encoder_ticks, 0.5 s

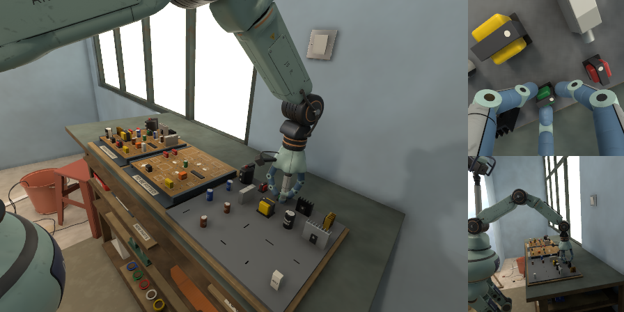R joints 16 52 76 2 46 -47, 570 -167 841, 0 0 -100, 87 49 0, 26, tips 0 -20 147, 18 10 146, -19 11 146. Torso joints 291. Base. Camera 64 -404 1197, 69 59 -42, 68 -73 9
2227,2634,2910,2076,2574,1516,26,0,-20,147,18,10,146,-19,11,146,291,0,0,2048

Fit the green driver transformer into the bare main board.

2227,2631,2911,2076,2575,1516,6,0,-14,145,13,7,144,-13,7,144,291,0,0,2048
